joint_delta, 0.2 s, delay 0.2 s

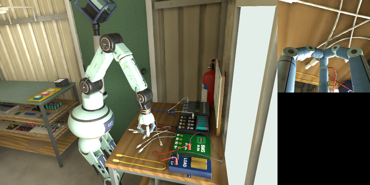R joints 18 30 115 2 29 -13, 411 -147 46, 0 -2 -100, 99 -13 1, 0, tips 0 -9 132, 7 3 132, -4 3 133. Torso joints 299. Base. Camera 714 -1019 711, -33 86 -39, 94 32 -9

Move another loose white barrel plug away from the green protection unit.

R519482564531463708500t500510494i485493489m514492488 B500500500
